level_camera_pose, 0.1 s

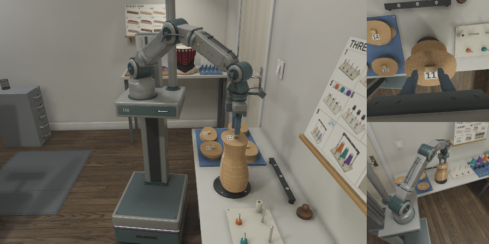R 198 470 945, 0 100 0, 1 0 -100, 44. Base. Camera 740, -1 42 91, 100 2 0
R549618486500600500501500400044 B500500500

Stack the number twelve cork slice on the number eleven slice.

R548614494500600500501500400044
